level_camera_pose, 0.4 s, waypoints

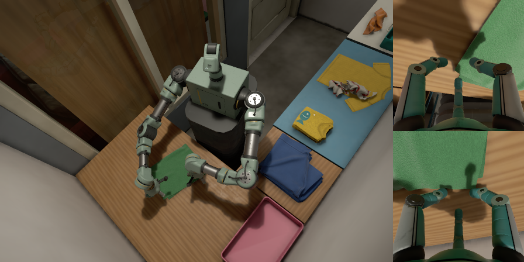R -454 1366 321, -2 100 -2, -1 -2 -100, 49, tips 0 -33 147, 28 16 147, -28 17 147. L -202 1366 406, 0 100 0, -100 0 -1, 49, tips 0 32 146, 28 -16 147, -28 -16 146. Base. Camera 2204, -14 88 45, 99 16 0
R386842330498600498499498400049t500500500i500500500m500500500 L450842352500600500400500499049t500500500i500500500m500500500 B500500500

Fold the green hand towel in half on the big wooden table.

R387850329500600500498500400049i501501500m499500500 L449850352500600500400500497049
